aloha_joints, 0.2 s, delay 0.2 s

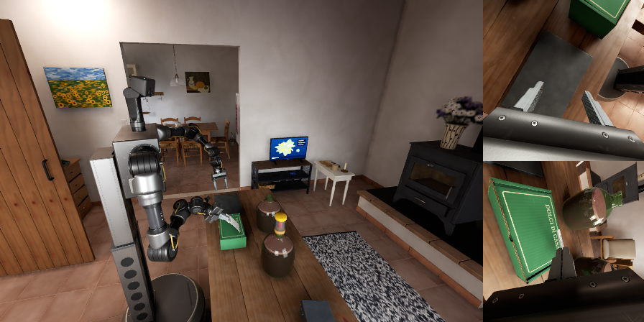R joints 0 15 -58 123 74 -54 -102, 432 -151 179, 78 2 -63, 62 -15 77, 0. L joints 83 40 -124 90 -32 8 56, 525 248 152, 4 -40 -92, -100 -10 -1, 75. Torso joints 910. Base. Camera 140 -1095 930, 35 86 -37, 92 -38 0
[1.457, 0.693, -2.172, 1.570, -0.551, 0.143, 0.981, 0.68, -0.005, 0.265, -1.007, 2.148, 1.298, -0.948, -1.785, 0.00, 0.910, 0.000, 0.000, 0.000]

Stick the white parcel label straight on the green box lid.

[1.456, 0.692, -2.172, 1.570, -0.551, 0.142, 0.982, 0.68, -0.021, 0.080, -0.899, 2.045, 1.208, -0.915, -1.871, 0.00, 0.910, 0.000, 0.000, 0.000]
